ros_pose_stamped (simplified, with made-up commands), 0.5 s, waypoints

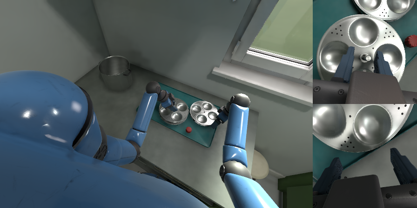R 616 -79 56, 3 7 -100, 93 -38 0, 94. L 547 195 95, 37 -44 -82, -76 -65 0, 40. Base. Camera 92 39 768, 50 31 -81, 53 -85 0
right_pose: {position: {x: 0.6165, y: -0.0790, z: 0.0564}, orientation: {x: -0.830, y: -0.557, z: -0.030, w: 0.020}}
right_gripper: {position: 0.0940}
left_pose: {position: {x: 0.5472, y: 0.1950, z: 0.0948}, orientation: {x: 0.865, y: -0.401, z: 0.272, w: 0.127}}
left_gripper: {position: 0.0399}
base: {forward: 0.0000, left: 0.0000, turn_left: 0.000}

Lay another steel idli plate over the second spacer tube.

right_pose: {position: {x: 0.6166, y: -0.0790, z: 0.0563}, orientation: {x: -0.830, y: -0.557, z: -0.030, w: 0.020}}
left_pose: {position: {x: 0.5863, y: 0.1542, z: 0.1366}, orientation: {x: 0.824, y: -0.502, z: 0.241, w: 0.109}}
left_gripper: {position: 0.0799}
base: {forward: 0.0002, left: -0.0001, turn_left: 0.000}
